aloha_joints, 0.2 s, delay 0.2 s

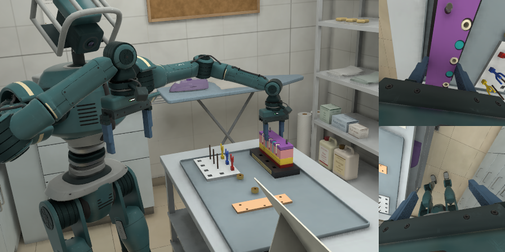R joints 96 34 -65 106 -76 115 -103, 396 -129 1229, 0 0 -100, 0 -100 0, 110. L joints 94 87 -112 68 97 -73 -55, 352 653 971, 1 0 -100, -58 -82 0, 55. Torso joints 492. Base. Camera 1110 -698 1573, -63 70 -33, 75 65 -6
[1.646, 1.517, -1.960, 1.193, 1.697, -1.276, -0.956, 0.50, 1.681, 0.588, -1.140, 1.852, -1.327, 2.011, -1.803, 1.00, 0.492, 0.000, 0.000, 0.000]

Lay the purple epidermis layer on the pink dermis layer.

[1.640, 1.512, -1.962, 1.184, 1.701, -1.271, -0.961, 0.62, 1.681, 0.586, -1.141, 1.851, -1.327, 2.012, -1.802, 1.00, 0.492, 0.000, 0.000, 0.000]
